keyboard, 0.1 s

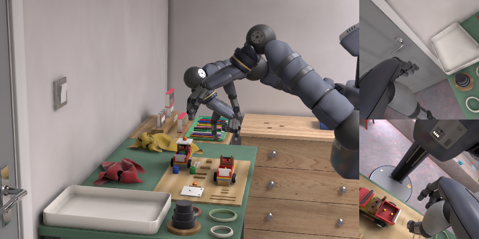R 159 524 1890, -1 100 -1, 99 0 -16, 29, tips 15 16 125, 15 77 126, 7 44 74, -10 40 66, -21 39 59. L 96 350 1472, 0 100 0, 100 0 -6, 96, tips 15 12 123, 21 -106 124, 4 -106 125, -13 -107 122, -28 -104 102. Camera 1550, 0 24 97, 100 -2 0

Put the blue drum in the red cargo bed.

R> a2 f2 k1 q2 j1
